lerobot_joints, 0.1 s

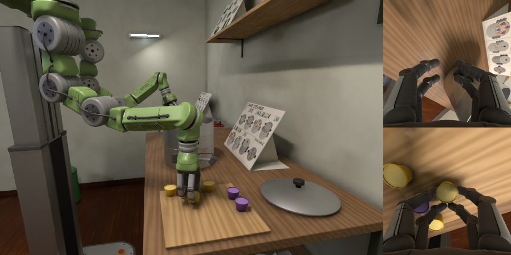R joints 27 -7 58 43 141 116 -131, 471 -400 881, 0 0 -100, -42 -91 0, 35, tips 18 -25 146, 18 26 147, -18 8 147, -18 -8 147. L joints 21 -12 49 86 147 140 -100, 512 269 1024, 32 -23 -92, 75 -53 40, 30, tips 18 23 147, 18 -23 146, -18 -23 147, -18 23 146. Torso joints 805. Base. Camera 365 -1035 1242, 18 96 -21, 98 -19 -2
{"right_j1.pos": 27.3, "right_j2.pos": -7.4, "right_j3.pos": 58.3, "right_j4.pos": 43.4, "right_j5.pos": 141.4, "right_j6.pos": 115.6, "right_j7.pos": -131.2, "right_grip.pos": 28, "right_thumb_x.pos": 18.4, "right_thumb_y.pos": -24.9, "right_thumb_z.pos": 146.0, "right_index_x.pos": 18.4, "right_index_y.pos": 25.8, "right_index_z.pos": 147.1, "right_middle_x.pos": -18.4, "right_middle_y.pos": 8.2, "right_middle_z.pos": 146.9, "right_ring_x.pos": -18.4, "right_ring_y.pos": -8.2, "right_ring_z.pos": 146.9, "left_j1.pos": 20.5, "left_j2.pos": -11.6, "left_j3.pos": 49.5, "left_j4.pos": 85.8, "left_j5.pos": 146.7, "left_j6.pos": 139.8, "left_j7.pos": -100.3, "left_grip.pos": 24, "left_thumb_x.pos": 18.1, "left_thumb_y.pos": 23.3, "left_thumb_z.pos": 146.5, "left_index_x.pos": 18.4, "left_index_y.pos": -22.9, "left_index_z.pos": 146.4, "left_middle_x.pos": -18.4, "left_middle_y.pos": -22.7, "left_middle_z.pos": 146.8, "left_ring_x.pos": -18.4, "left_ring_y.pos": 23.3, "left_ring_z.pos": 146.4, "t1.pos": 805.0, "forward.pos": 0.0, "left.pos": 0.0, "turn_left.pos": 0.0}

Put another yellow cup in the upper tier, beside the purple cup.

{"right_j1.pos": 26.0, "right_j2.pos": -9.8, "right_j3.pos": 65.0, "right_j4.pos": 44.2, "right_j5.pos": 137.2, "right_j6.pos": 123.1, "right_j7.pos": -134.2, "right_grip.pos": 16, "right_thumb_x.pos": 18.4, "right_thumb_y.pos": -17.9, "right_thumb_z.pos": 143.8, "right_index_x.pos": 18.4, "right_index_y.pos": 15.9, "right_index_z.pos": 144.4, "right_middle_x.pos": -18.4, "right_middle_y.pos": 8.0, "right_middle_z.pos": 146.8, "right_ring_x.pos": -18.4, "right_ring_y.pos": -8.0, "right_ring_z.pos": 146.8, "left_j1.pos": 20.6, "left_j2.pos": -11.6, "left_j3.pos": 49.5, "left_j4.pos": 85.8, "left_j5.pos": 146.7, "left_j6.pos": 139.8, "left_j7.pos": -100.3, "left_grip.pos": 24, "left_thumb_x.pos": 18.1, "left_thumb_y.pos": 23.9, "left_thumb_z.pos": 146.6, "left_index_x.pos": 18.4, "left_index_y.pos": -22.6, "left_index_z.pos": 146.4, "left_middle_x.pos": -18.4, "left_middle_y.pos": -22.9, "left_middle_z.pos": 146.8, "left_ring_x.pos": -18.4, "left_ring_y.pos": 23.6, "left_ring_z.pos": 146.4, "t1.pos": 805.1, "forward.pos": 0.1, "left.pos": -0.1, "turn_left.pos": 0.0}
